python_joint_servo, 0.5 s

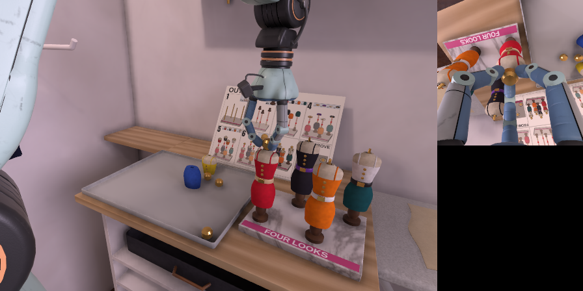R joints 40 12 100 3 64 -64, 354 -289 213, -1 0 -100, 92 39 -1, 19, tips 0 -18 146, 16 8 146, -15 8 146. Torso joints 303. Base. Camera -143 -244 385, 93 11 -36, 13 -99 3
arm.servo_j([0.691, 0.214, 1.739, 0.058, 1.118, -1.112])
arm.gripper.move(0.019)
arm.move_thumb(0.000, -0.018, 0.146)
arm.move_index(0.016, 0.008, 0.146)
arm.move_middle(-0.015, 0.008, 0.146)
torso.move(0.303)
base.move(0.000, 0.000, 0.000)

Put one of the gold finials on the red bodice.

arm.servo_j([0.689, 0.219, 1.736, 0.062, 1.116, -0.034])
arm.gripper.move(0.004)
arm.move_thumb(0.000, -0.005, 0.140)
arm.move_index(-0.001, 0.001, 0.138)
arm.move_middle(0.000, -0.001, 0.138)
